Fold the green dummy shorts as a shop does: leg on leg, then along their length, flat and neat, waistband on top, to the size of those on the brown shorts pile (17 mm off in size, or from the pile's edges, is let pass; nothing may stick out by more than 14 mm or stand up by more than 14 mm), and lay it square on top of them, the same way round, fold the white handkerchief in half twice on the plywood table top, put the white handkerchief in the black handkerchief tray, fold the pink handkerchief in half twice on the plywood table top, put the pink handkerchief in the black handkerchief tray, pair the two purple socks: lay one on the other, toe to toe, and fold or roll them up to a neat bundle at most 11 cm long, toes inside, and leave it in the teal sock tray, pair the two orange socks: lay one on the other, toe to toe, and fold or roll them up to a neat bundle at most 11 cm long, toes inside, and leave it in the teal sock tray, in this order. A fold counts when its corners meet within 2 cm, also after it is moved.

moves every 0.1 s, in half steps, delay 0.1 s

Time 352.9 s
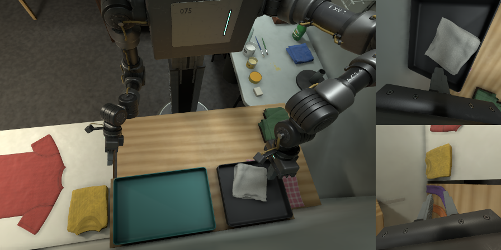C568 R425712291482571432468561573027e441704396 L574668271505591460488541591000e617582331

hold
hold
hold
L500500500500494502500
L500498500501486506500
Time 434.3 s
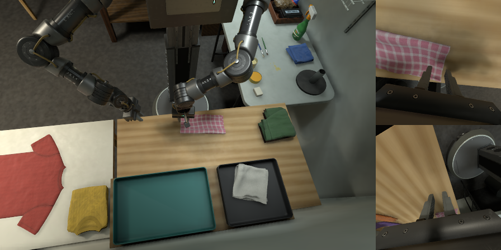C568 R446742357534594500501500600020e374641372 L502748357504600501400504501032e550646367

hold
hold
hold
hold
R500498502
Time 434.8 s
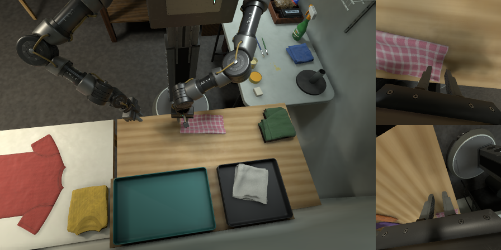C568 R446742356534594500501500600020e373641373 L501749357504600500400504501032e549647368

R502498501 L502500501
L504498501
hold
R502500500
hold
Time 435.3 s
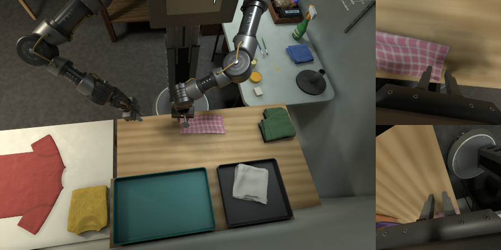C568 R447742357534594500501500600020e373641373 L502748357504600500400504501032e549647368

hold
L500522502
L500542500
L500548500e489538521
L500538500e495536520
L500528502e498526515
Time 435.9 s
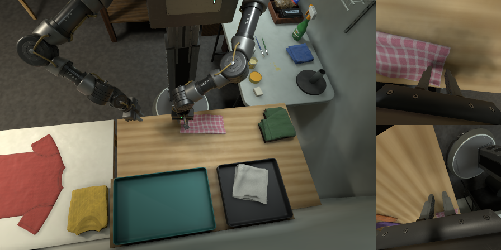C568 R447742357534594500501500600020e374642373 L502755357504600501400504501032e548651370

L500518500
hold
L500502500
hold
hold
L500502500
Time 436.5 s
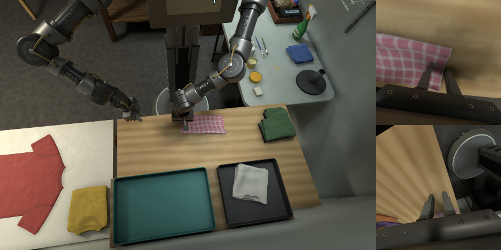C568 R447742357534594500501500600020e374642373 L502759357504600500400504501032e547655373

L502504500499500502497
hold
L504504499500500500500
R500500500 L504504499502500500497
L504504501500500500494
L504504501500500500500
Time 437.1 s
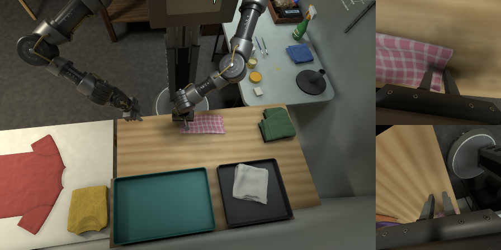C568 R447742357534594499501500600020e374642373 L502759357503600500400503501026e548655372

L506504500500500498496
hold
L504504501
L504504501
hold
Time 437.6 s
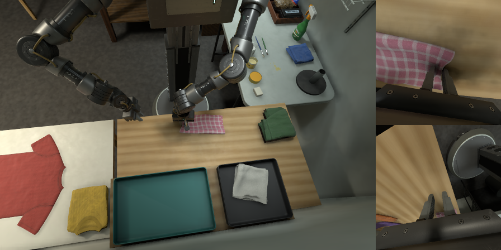C568 R447742357534594500501500600020e373642373 L503759357504600500400504501019e548655372

hold
hold
L504504501501500498496
L506504500501500498493
L504504501
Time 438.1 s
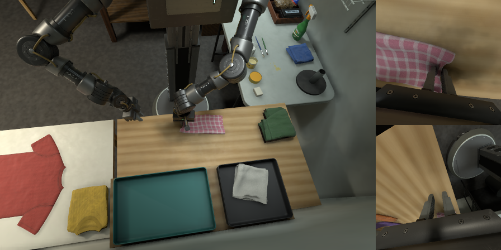C568 R447742357534594499501500600020e373642373 L504759357505600500400505501012e548655372

L504504501500500500497
L506504500
L506504500500500500497
L506504500
L507504502
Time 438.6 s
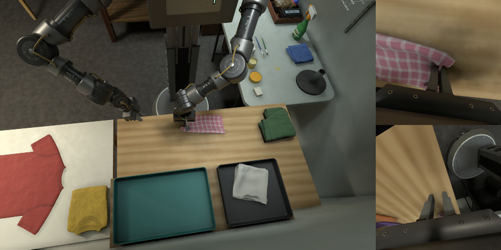C568 R447742357534594500501500600020e373642373 L505759356505600500400505501005e548655372

hold
L504504501
hold
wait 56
L508488500500500502500
L513472501500500506500
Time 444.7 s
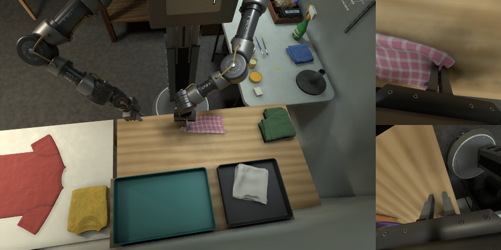C568 R447742357534594500501500600020e373642373 L505759357505600500400505501005e549655372

L518458499501500510495
L523452500500500516500
L529448501501500520500
L533448500500500525500
L539454500501500527500
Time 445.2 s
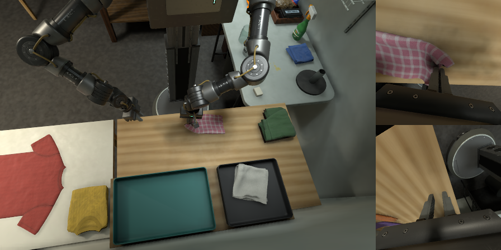C568 R447742357534594500501500600020e373642373 L511747357493600500400493501002e566650367

L546458501500500531500
L550466502500500531500
L549472500501500529500
L533484500501500518500
hold
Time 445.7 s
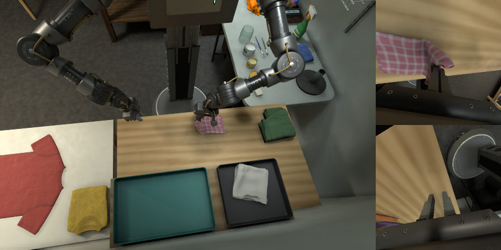C568 R447742357534594500501500600020e373642373 L522738356469595500405469501002e596647369

hold
hold
hold
L502500501
hold
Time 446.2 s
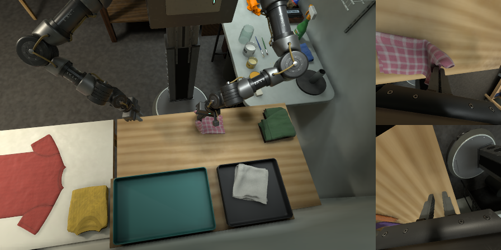C568 R447742357534594500501500600020e373642373 L522738356468595500405468501002e599647370

L513498501500500508500
L531494500501500520500
L549494500500500531500
L558496502499500537500
L558504502499500537500
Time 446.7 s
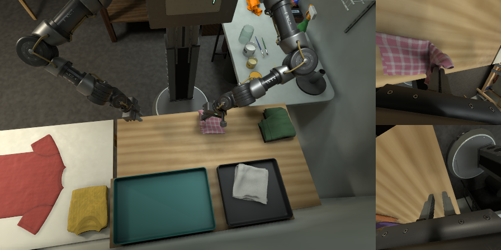C568 R446742357534594500501500600020e373642373 L529737356455589501411455501002e610648376

L554510501499500535500
L549518500501500535500
L544522501500500533500
L541526500500500531500
L537528501501500527500
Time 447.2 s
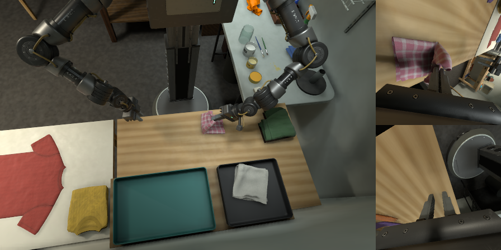C568 R447742357534594500501500600020e373642373 L542741356430571501429430501002e627653391

L529524501501500520500
hold
L502504500
hold
hold
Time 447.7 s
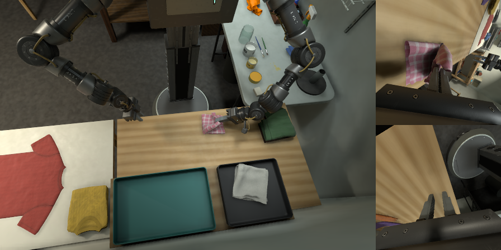C568 R447742357534594500501500600020e373642373 L547745356422563501437422501002e628658395

hold
hold
L509508504499500502500
L514518507499500504500
L516526506
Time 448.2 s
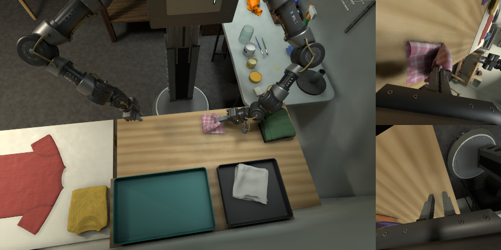C568 R447742357534594500501500600020e373642373 L548746357422562501438422501002e628658395

L514528505
L511528501
L506526499
L501524498
L500524498
